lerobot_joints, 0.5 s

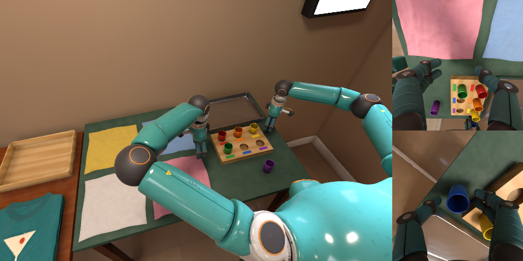R joints 98 48 -77 77 92 -85 -86, 574 -147 899, 0 0 -100, -72 69 -1, 61, tips 0 -40 145, 12 38 147, -12 39 146. L joints 124 80 -103 110 -72 78 49, 459 269 998, 1 2 -100, 100 0 1, 61, tips 0 40 146, 12 -38 147, -12 -39 147. Torso joints 449. Base. Camera -32 399 1685, 64 -16 -75, -26 -97 -1
{"right_j1.pos": 98.1, "right_j2.pos": 47.6, "right_j3.pos": -76.9, "right_j4.pos": 76.7, "right_j5.pos": 91.7, "right_j6.pos": -84.7, "right_j7.pos": -86.3, "right_grip.pos": 49, "right_thumb_x.pos": 0.0, "right_thumb_y.pos": -39.7, "right_thumb_z.pos": 145.3, "right_index_x.pos": 11.5, "right_index_y.pos": 38.5, "right_index_z.pos": 146.8, "right_middle_x.pos": -11.5, "right_middle_y.pos": 38.7, "right_middle_z.pos": 146.3, "left_j1.pos": 124.2, "left_j2.pos": 80.4, "left_j3.pos": -103.3, "left_j4.pos": 109.6, "left_j5.pos": -71.5, "left_j6.pos": 77.9, "left_j7.pos": 49.4, "left_grip.pos": 49, "left_thumb_x.pos": 0.0, "left_thumb_y.pos": 40.0, "left_thumb_z.pos": 145.5, "left_index_x.pos": 11.5, "left_index_y.pos": -38.4, "left_index_z.pos": 146.7, "left_middle_x.pos": -11.5, "left_middle_y.pos": -38.7, "left_middle_z.pos": 146.7, "t1.pos": 448.6, "forward.pos": 0.0, "left.pos": 0.0, "turn_left.pos": 0.0}

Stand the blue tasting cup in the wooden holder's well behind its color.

{"right_j1.pos": 98.1, "right_j2.pos": 47.6, "right_j3.pos": -76.8, "right_j4.pos": 76.7, "right_j5.pos": 91.7, "right_j6.pos": -84.7, "right_j7.pos": -86.3, "right_grip.pos": 33, "right_thumb_x.pos": 0.0, "right_thumb_y.pos": -29.6, "right_thumb_z.pos": 145.3, "right_index_x.pos": 11.5, "right_index_y.pos": 28.6, "right_index_z.pos": 146.8, "right_middle_x.pos": -11.5, "right_middle_y.pos": 28.9, "right_middle_z.pos": 146.3, "left_j1.pos": 124.2, "left_j2.pos": 80.4, "left_j3.pos": -103.3, "left_j4.pos": 109.7, "left_j5.pos": -71.5, "left_j6.pos": 77.9, "left_j7.pos": 49.4, "left_grip.pos": 49, "left_thumb_x.pos": 0.0, "left_thumb_y.pos": 39.5, "left_thumb_z.pos": 145.5, "left_index_x.pos": 11.5, "left_index_y.pos": -38.7, "left_index_z.pos": 146.8, "left_middle_x.pos": -11.5, "left_middle_y.pos": -39.3, "left_middle_z.pos": 146.6, "t1.pos": 448.6, "forward.pos": 0.0, "left.pos": 0.2, "turn_left.pos": 0.0}
